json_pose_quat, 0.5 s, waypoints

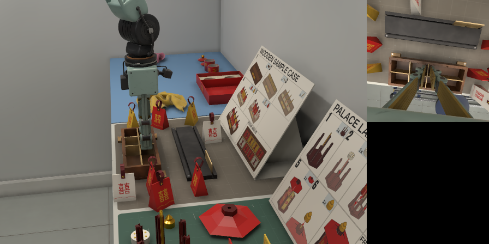R 701 453 55, 0 0 -100, 0 -100 0, 16. Camera 644 -803 651, 12 91 -40, 99 -15 -3
{"arm": {"position": [0.701, 0.453, 0.055], "rotation": [0.002, -1.000, 0.001, 0.000], "gripper": 0.016}}

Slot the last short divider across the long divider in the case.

{"arm": {"position": [0.728, 0.439, 0.089], "rotation": [0.003, -0.988, -0.154, 0.001]}}
